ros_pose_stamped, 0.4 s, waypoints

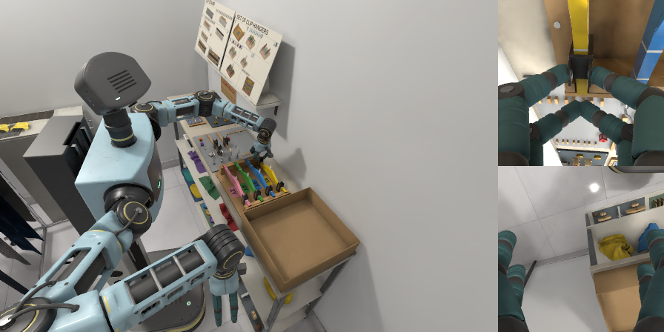R 290 -376 215, 0 0 -100, 0 100 0, 112, tips 19 -66 131, 19 66 131, -19 66 131, -19 -66 131. L 562 298 78, 0 29 -96, -97 -24 -7, 13, tips 18 13 129, 19 -16 131, -19 -5 126, -19 4 126. Base. Camera 260 -618 874, 20 71 -67, 98 -20 7
right_pose: {position: {x: 0.2897, y: -0.3755, z: 0.2146}, orientation: {x: 0.001, y: -1.000, z: -0.001, w: 0.001}}
right_gripper: {position: 0.1117}
right_thumb: {thumb_x: 0.0186, thumb_y: -0.0658, thumb_z: 0.1312}
right_index: {index_x: 0.0186, index_y: 0.0657, index_z: 0.1312}
right_middle: {middle_x: -0.0186, middle_y: 0.0657, middle_z: 0.1312}
right_ring: {ring_x: -0.0186, ring_y: -0.0657, ring_z: 0.1312}
left_pose: {position: {x: 0.5620, y: 0.2980, z: 0.0782}, orientation: {x: -0.782, y: 0.606, z: 0.090, w: 0.114}}
left_gripper: {position: 0.0129}
left_thumb: {thumb_x: 0.0178, thumb_y: 0.0134, thumb_z: 0.1287}
left_index: {index_x: 0.0186, index_y: -0.0157, index_z: 0.1307}
left_middle: {middle_x: -0.0186, middle_y: -0.0046, middle_z: 0.1260}
left_ring: {ring_x: -0.0186, ring_y: 0.0040, ring_z: 0.1261}
base: {forward: 0.0000, left: 0.0000, turn_left: 0.000}

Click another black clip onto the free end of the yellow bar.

right_pose: {position: {x: 0.2885, y: -0.3762, z: 0.2146}, orientation: {x: 0.001, y: -1.000, z: 0.000, w: 0.001}}
left_pose: {position: {x: 0.5598, y: 0.2979, z: 0.0601}, orientation: {x: -0.783, y: 0.605, z: 0.090, w: 0.116}}
left_gripper: {position: 0.0000}
left_thumb: {thumb_x: 0.0186, thumb_y: -0.0241, thumb_z: 0.0994}
left_index: {index_x: 0.0186, index_y: 0.0367, index_z: 0.0734}
left_middle: {middle_x: -0.0186, middle_y: 0.0364, middle_z: 0.0800}
left_ring: {ring_x: -0.0186, ring_y: -0.0360, ring_z: 0.0801}
base: {forward: -0.0001, left: 0.0001, turn_left: 0.000}
